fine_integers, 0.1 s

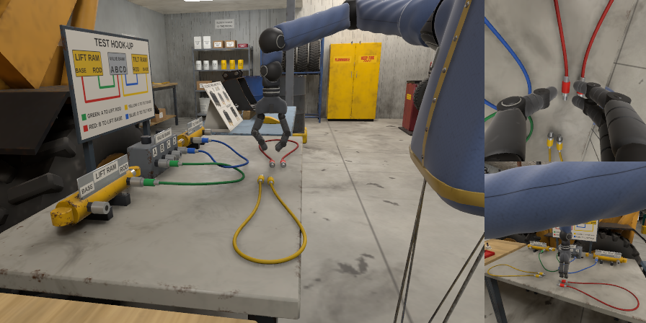R 577 -425 77, -1 0 -100, -98 -22 1, 27, tips 0 -26 176, 15 24 178, -15 24 178. Base. Camera 332 758 354, 28 -92 -27, -96 -28 -2
57673,-42485,7708,24465,-19615,-86,2688,0,-2560,17630,1517,2373,17787,-1517,2383,17791,0,0,0

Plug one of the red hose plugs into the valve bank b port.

57607,-42419,7264,24441,-19635,-91,2818,0,-2660,17630,1517,2396,17795,-1517,2424,17844,1,2,-1
